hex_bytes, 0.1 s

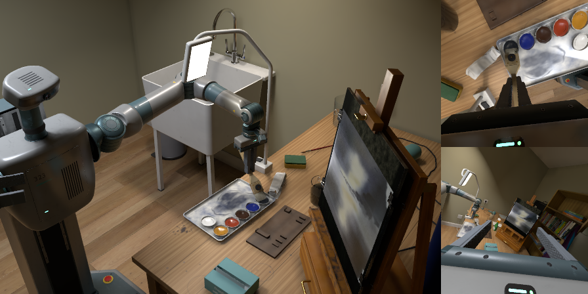R -418 549 698, 91 7 42, 42 -33 -85, 128. L 110 1035 1424, 0 100 1, -83 0 -55, 13. Base. Camera 1147, 0 54 84, 100 1 0

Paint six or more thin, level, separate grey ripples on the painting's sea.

8008008008008008000007FC7FB804800800800FFF800800800
